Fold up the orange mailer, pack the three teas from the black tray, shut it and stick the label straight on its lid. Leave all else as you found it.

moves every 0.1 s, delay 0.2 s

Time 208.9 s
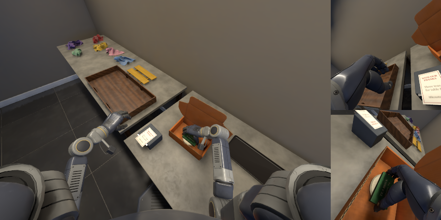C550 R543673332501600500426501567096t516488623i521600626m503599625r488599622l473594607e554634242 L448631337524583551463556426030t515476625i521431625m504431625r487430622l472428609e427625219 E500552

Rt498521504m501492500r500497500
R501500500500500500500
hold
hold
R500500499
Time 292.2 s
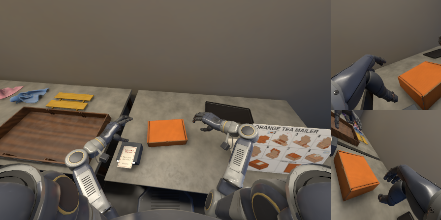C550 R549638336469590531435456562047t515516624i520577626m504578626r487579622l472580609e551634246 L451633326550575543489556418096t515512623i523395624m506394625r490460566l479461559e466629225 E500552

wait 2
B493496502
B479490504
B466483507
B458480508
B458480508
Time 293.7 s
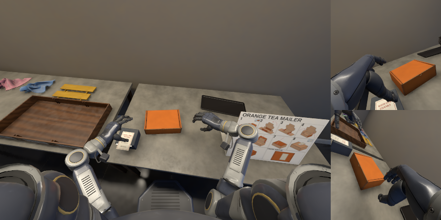C551 R549638336469590530435456562047t515516624i520577626m504578626r487579622l472580609e552634245 L452633326550575543489555418096t515512623i523395624m506394625r490460566l479461559e466629224 E500552

hold
hold
hold
hold
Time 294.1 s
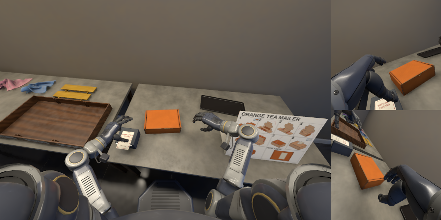C550 R549638337468590531435456562047t515516624i520577626m504578626r487579622l472580609e551634246 L451633327550575544488556418096t515512623i523395624m506394625r490460566l479461559e466629226 E500552

hold
hold
hold
hold
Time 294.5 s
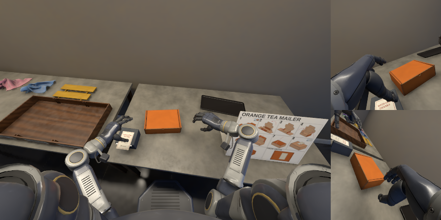C550 R549638336469590531435456562047t515516624i520577626m504578626r487579622l472580609e551634246 L452633326550575544488556418096t515512623i523395624m506394625r490460566l479461559e466629225 E500552

hold
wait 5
R493507514498498498500 L498498495t500492502i500505501m500504500
R487516530496495495500 L495497490t500482502i500514501m500512500
R483520539495493494500 L493496488i500514500m500512500
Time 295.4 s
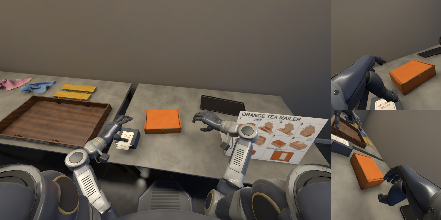C550 R549638336469590531435456562047t515516624i520577626m504578626r487579622l472580609e551634246 L451633326550575544488556418096t515512623i523395624m506394625r490460566l479461559e466629225 E500552

R482521541495493493500 L493496487t499488500i501511500m500512500
R483519538495494493500 L494496487t499490500i501511500m500512500
R485515532496495495500 L495497489t500487500i500513500m500512500
R491508518498497497500 L497498493t500487500i500512500m500512500
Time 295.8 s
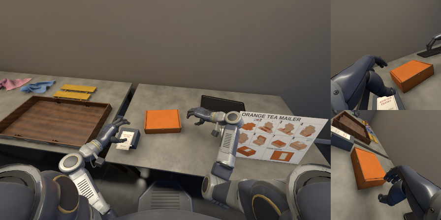C550 R543647352474594521426466559047t515516624i520577626m504578626r487579622l472580609e551633262 L449631322550575544489556418071t515495625i523410625m506406625r490460566l479461559e468628224 E500552

Lt500489500i500512500m500512500
R500500499 Lt500492500i500505500m500512500
Lt500498500i500505500m500505500
Lt500497500i500503500m500505500
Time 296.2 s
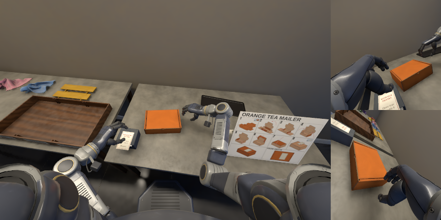C550 R539651360478596515422473556047t515516624i520577626m504578626r487579622l472580609e551630271 L448631319550575544488556418043t515481625i524424626m506421625r490460566l479461559e469627224 E500552

Lt501493498i499506499m500503499r500500499
L500501500499499499500t500498500i500502500m500503500
L500504501497498498500m500501500
L501507501495496496500
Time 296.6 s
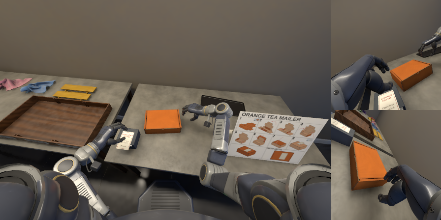C550 R539651360478596516422473556047t515516624i520577626m504578626r487579622l472580609e550630271 L448630319550575544488556418031t515476624i524430625m506429625r490460566l479461559e469628224 E500552

L501509503493495494500e497498492
L501512504491493493500e494498490
L500515504490491493500e494498488
L500517504489489492500e494497487
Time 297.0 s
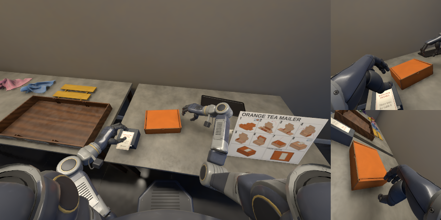C550 R539651360478596516422473556047t515516624i520577626m504578626r487579622l472580609e550630271 L448633320552575541496550414030t515476625i524431625m506430625r490460566l479461559e468627223 E500552

L499519504488487492500e493495485
L496520503489485493500e491493482
L494520502490483494500e489492479
L491517500492482496500e488491478
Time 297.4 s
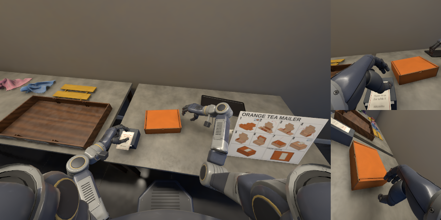C550 R539651360478596516422473556047t515516624i520577626m504578626r487579622l472580609e550630271 L448641322555575537516534407030t515476625i524431625m506430625r490460566l479461559e465626217 E500552

L488512498496482499500e487489476
L484506497499482502500e485487475
L482500496503483504500e482485475
L481491496507485506500e481483476
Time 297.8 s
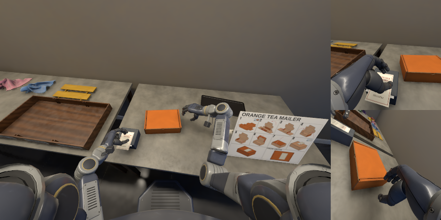C550 R539651360478596516422473556047t515516624i520577626m504578626r487579622l472580609e550630271 L444649323550576542541522412030t515476625i524431625m506430625r490460566l479461559e460622208 E500552

L481483496511487508500e480482477
L482476496514490511500e480482479
L486472496516494513500e483483482
L491472496516499514500
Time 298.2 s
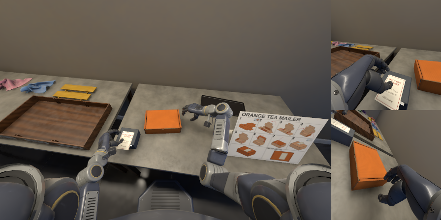C550 R539651361478596516422473556047t515516624i520577626m504578626r487579622l472580609e550630271 L435646322532575558558533425030t515476625i524431625m506430625r490460566l479461559e452614197 E500552

L497479496514502514500
L500488496510504514500e500495495
L503496496506505514500e504498498
L504501496504505513500e506500500
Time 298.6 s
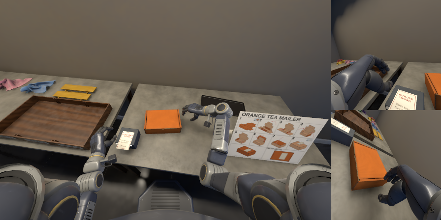C550 R539651361478596516422473556047t515516624i520577626m504578626r487579622l472580609e551630271 L430634321515565575550560438030t515476625i524431625m506430625r490460566l479461559e446608191 E500552

L505506496502506513500e508501501
L506510496500507512500e508501502
L507513495498507511500e508501502
L509515495497507511500e507502501
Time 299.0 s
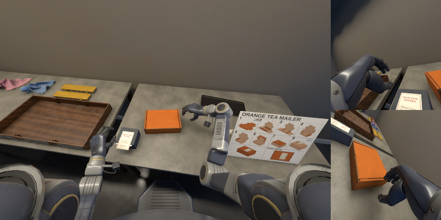C550 R539651361478596516422473556047t515516624i520577626m504578626r487579622l472580609e550630271 L432634320509562578532572439030t515476625i524431625m506430625r490460566l479461559e448607190 E500552

L509516494497507510500e507502501
L509516494496507508500e506501502
L509517493495507507500e505501502
L509517493495507506500e504501501
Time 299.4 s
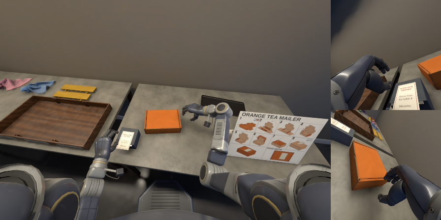C550 R539651361478596516422473556047t515516624i520577626m504578626r487579622l472580609e550630271 L435641318507566575513574434030t515476625i524431625m506430625r490460566l479461559e452608191 E500552

L507516493495506505500e504501501
L506515493495505505500e503501501
L506513494496505504500e503501501
L504510494497504503500e502501501
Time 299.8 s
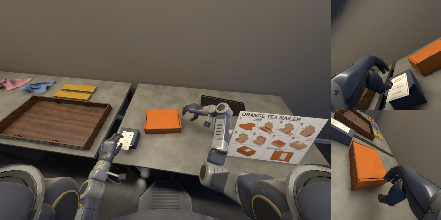C550 R539651361478596516422473556047t515516624i520577626m504578626r487579622l472580609e550630271 L439649315507572569499569428030t515476625i524431625m506430625r490460566l479461559e455608191 E500552

L503508495497503502500e501500500
L502506496
L501502498499501500500
hold
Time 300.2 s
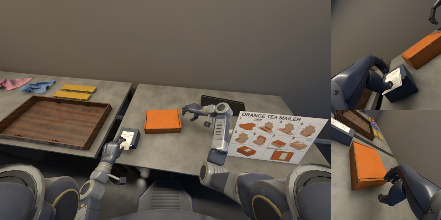C550 R539651361478596516422473556047t515516624i520577626m504578626r487579622l472580609e550630271 L441654313508576565492565424030t515476625i524431625m506430625r490460566l479461559e456609192 E500552

hold
L500500499
hold
L500501496502500500500
L497504487507500499500
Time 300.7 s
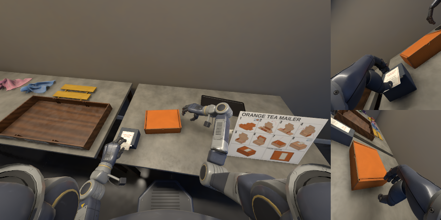C550 R539651361478596516422473556047t515516624i520577626m504578626r487579622l472580609e550630271 L441654313508577564491564424030t515476625i524431625m506430625r490460566l479461559e455609192 E500552

L494507477512501499500
L492508472516501499500
L492509472517501498500
L492508474516500498500
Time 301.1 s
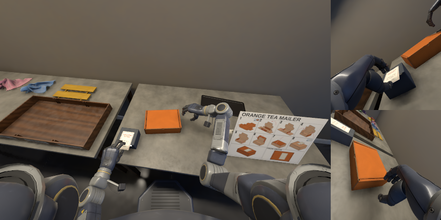C550 R539651361478596516422473556047t515516624i520577626m504578626r487579622l472580609e551630271 L441656309509572569491569428030t515476625i524431625m506430625r490460566l479461559e463608193 E500552

L493507479513500498500e495506504
L496504489507501499500
L499501496
hold
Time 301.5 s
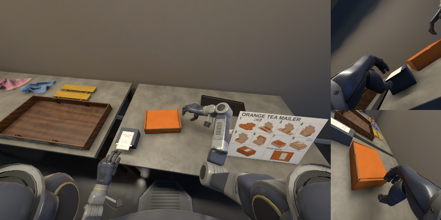C550 R539651361478596516422473556047t515516624i520577626m504578626r487579622l472580609e550630271 L437659298511552585493586449030t515476625i524431625m506430625r490460566l479461559e467611196 E500552

L501499500500500500500
L501500501
L501503505
L501505510
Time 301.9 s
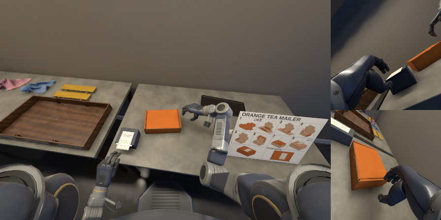C550 R539651361478596516422473556047t515516624i520577626m504578626r487579622l472580609e550630271 L437659297511550586493587450030t515476625i524431625m506430625r490460566l479461559e466611196 E500552

L501505513
L502505514
L503503517
L503501519
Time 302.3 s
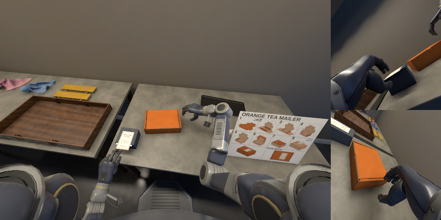C550 R539651361478596516422473556047t515516624i520577626m504578626r487579622l472580609e550630271 L437661301511550586493587450030t515476625i524431625m506430625r490460566l479461559e465613198 E500552

L502501519
L502501516
L501500509
hold
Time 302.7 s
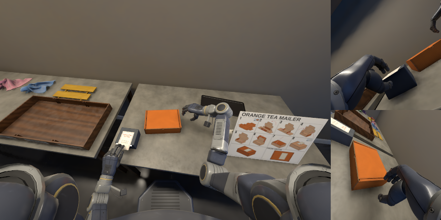C550 R539651361478596516422473556047t515516624i520577626m504578626r487579622l472580609e550630271 L438662309511550586493587450030t515476625i524431625m506430625r490460566l479461559e463617202 E500552

hold
hold
hold
Lt500494500i500505500m500505500
hold
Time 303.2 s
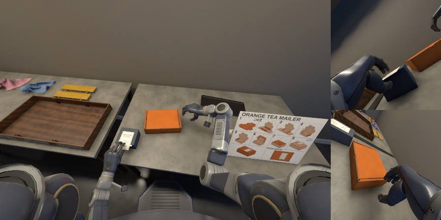C550 R539651361478596516422473556047t515516624i520577626m504578626r487579622l472580609e550630271 L439662312511550586493587450030t515476625i524431625m506430625r490460566l479461559e463618203 E500552

Lt500494500i500506500m500505500
Lt500495500i500506500m500505500
Lt500495500i500506500m500505500
Lt500495500i500506500m500505500
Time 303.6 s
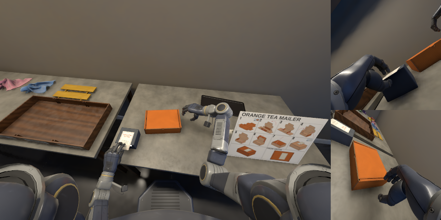C550 R539651361478596516422473556047t515516624i520577626m504578626r487579622l472580609e550630271 L439662312511550586493587450020t515470625i524436626m506435625r490460566l479461559e463618203 E500552

Lt500495500i500506500m500505500
Lt500495500i500506500m500505500
Lt500494500i500506500m500505500
Lt500494500i500503500m500505500
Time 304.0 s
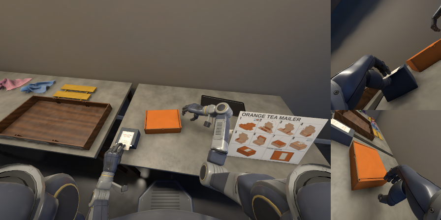C550 R539651361478596516422473556047t515516624i520577626m504578626r487579622l472580609e550630271 L439662312511550586493587450008t515465625i524443626m506441625r490460566l479461559e463618203 E500552

Lt500494499i499501499m500505500
L501500500t500494498i499505498m500502499
Lt501490496i498508497m500504497r500500498l500500499
Lt501487495i498510497m499506496r500500497l501500497
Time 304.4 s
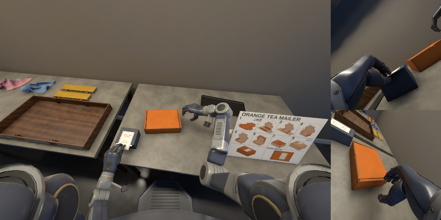C550 R539651361478596516422473556047t515516624i520577626m504578626r487579622l472580609e550630271 L438662312511550586493587451001t515461626i524445626m507445626r490460566l479461559e463618203 E500552

hold
Lt501489496r500500497
Li498508497r500500497l500500497
hold
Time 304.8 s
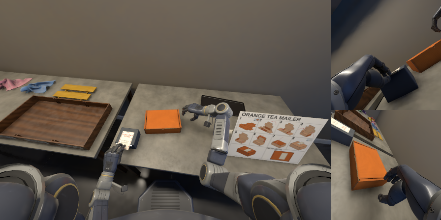C550 R539651361478596516422473556047t515516624i520577626m504578626r487579622l472580609e550630271 L439661312511550586493587451000t515459624i524446626m506446625r490460563l479461557e463618203 E500552

Lr500500497
Lr500500497l500499498
Le489498494
Le477496489
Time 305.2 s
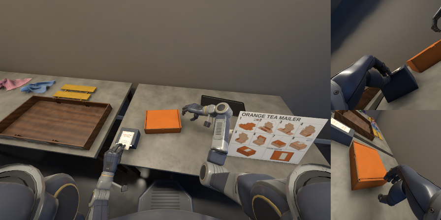C550 R539651361478596516422473556047t515516624i520577626m504578626r487579622l472580609e550630271 L439661312511550586493587451000t515459624i524446626m506446625r491460560l479461554e463618203 E500552

Lr499499499l500499499e473495489
R500499499 Le473495491
Le472494492
Lt502490497i498508497r500499499l500499499e471494494
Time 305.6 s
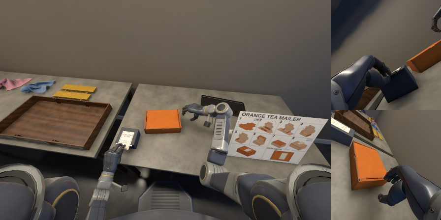C550 R539651361478596516422473556047t515516624i520577626m504578626r487579622l472580609e551630271 L439661312512549586493587451000t515459624i524446626m506446625r490460558l479460552e455616200 E500552

Le472494495
Le472495497
Lr500498499e472494499
Le472494501
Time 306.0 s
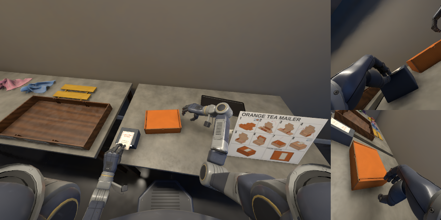C550 R539651361478596516422473556047t515516624i520577626m504578626r487579622l472580609e551630271 L439661312512549586493587451000t515459624i524446626m506446625r490459557l478458551e443614197 E500552

Le472494502
Le473495503
L501498503
L502494506
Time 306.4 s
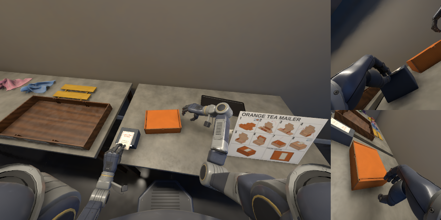C550 R539651361478596516422473556047t515516624i520577626m504578626r487579622l472580609e551630271 L439661312512549586493587451000t515459624i524446626m506446625r490457556l478458551e431611197 E500552

L502490510
L502488512
L502485510
L502480508e495494497
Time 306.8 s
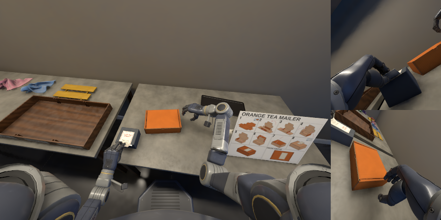C550 R539651361478596516422473556047t515516624i520577626m504578626r487579622l472580609e551630272 L439658314511550586493587451000t515458624i524448626m506447624r490457556l478458551e427610198 E500552

L501476507
L501476505
L501475504
L501472503
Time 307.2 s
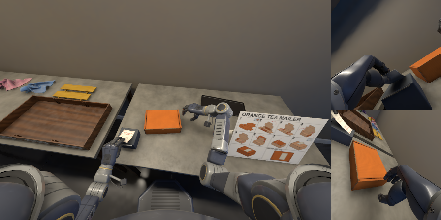C550 R539651360478596516422473556047t515516624i520577626m504578626r487579622l472580609e551630271 L440649318511550586493586450000t515459624i524448625m506447625r490457556l478458551e426608196 E500552

L501469502
L502468501
L509476505501499500500
L520488511501498500500
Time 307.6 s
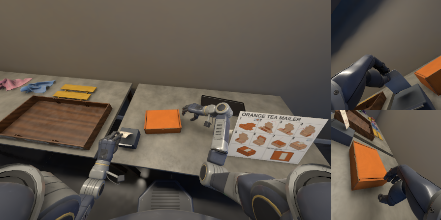C550 R539651360478596516422473556047t515516624i520577626m504578626r487579622l472580609e551630271 L440637320511550586493586450000t515459624i524448625m506447625r490457556l478458551e425605193 E500552

L536495520500497500500
L548497528500496500500
L552497531500496500500
L551499531500496500500
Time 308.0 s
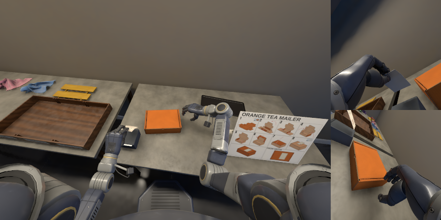C550 R539651361478596516422473556047t515516624i520577626m504578626r487579622l472580609e551630271 L449632325509550586494587450000t515459624i524448625m506447625r490457556l478458551e432609195 E500552

L547500531500496500500
L544502531500497500500
L541504531500497500500
L539507530500497500500e527512534
